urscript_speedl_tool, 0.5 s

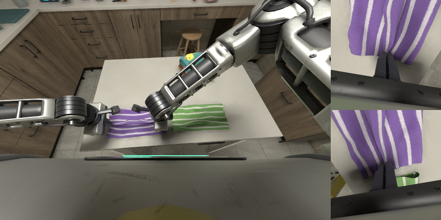R -18 465 191, -1 98 18, -5 -18 98, 2. L -252 465 175, -1 98 17, 5 17 -98, 2. Base. Head 0 62. Camera 1333, 0 88 47, 100 0 0

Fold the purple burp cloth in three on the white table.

speedl(in_tool([-0.001, -0.021, 0.006, 0.09, 0.00, 0.00]), a=5) # right
rq_move(215) # right
speedl(in_tool([0.000, 0.020, 0.006, -0.08, 0.00, 0.00]), a=5) # left
rq_move(215) # left
set_base([0.000, 0.000, 0.000])
set_head([0.00, 0.00])
